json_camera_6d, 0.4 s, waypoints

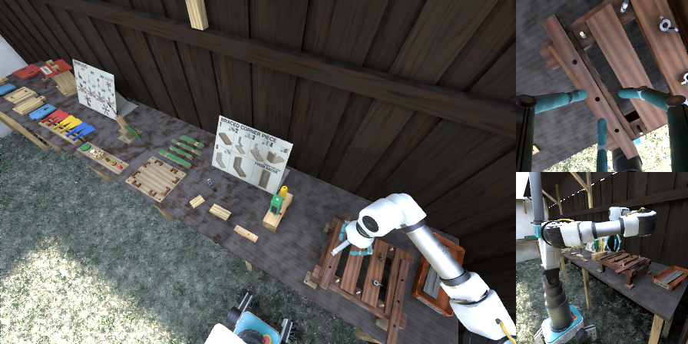R 321 285 784, 0 57 82, -1 82 -57, 53, tips 0 -32 199, 31 18 199, -27 15 199. Base. Camera 988, -1 -57 -82
{"arm": {"position": [0.321, 0.285, 0.784], "rotation": [1.000, 0.003, -0.005, -0.006, 0.823, -0.568], "gripper": 0.053, "thumb": [0.000, -0.032, 0.199], "index": [0.031, 0.018, 0.199], "middle": [-0.027, 0.015, 0.199]}, "base": [0.000, 0.000, 0.000]}

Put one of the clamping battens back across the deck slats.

{"arm": {"position": [0.306, 0.278, 0.789], "rotation": [1.000, 0.008, -0.007, -0.010, 0.823, -0.568], "gripper": 0.058, "thumb": [0.000, -0.035, 0.199], "index": [0.031, 0.018, 0.200], "middle": [-0.030, 0.018, 0.199]}, "base": [0.000, 0.000, 0.000]}
